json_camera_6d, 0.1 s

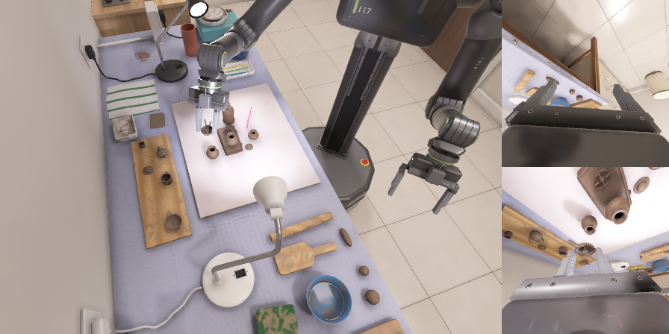R -137 -118 878, -14 88 45, 97 22 -12, 38. L 447 90 779, -24 84 48, 89 38 -23, 110. Camera 1558, 1 -55 -84
{"right": {"position": [-0.137, -0.118, 0.878], "rotation": [0.205, -0.421, 0.883, 0.968, 0.219, -0.120], "gripper": 0.038}, "left": {"position": [0.447, 0.090, 0.779], "rotation": [0.381, -0.374, 0.846, 0.893, 0.385, -0.232], "gripper": 0.110}}

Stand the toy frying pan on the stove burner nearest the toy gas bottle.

{"right": {"position": [-0.105, -0.143, 0.912], "rotation": [0.142, -0.440, 0.887, 0.985, 0.151, -0.083], "gripper": 0.037}, "left": {"position": [0.447, 0.090, 0.779], "rotation": [0.381, -0.374, 0.846, 0.893, 0.385, -0.232], "gripper": 0.110}}
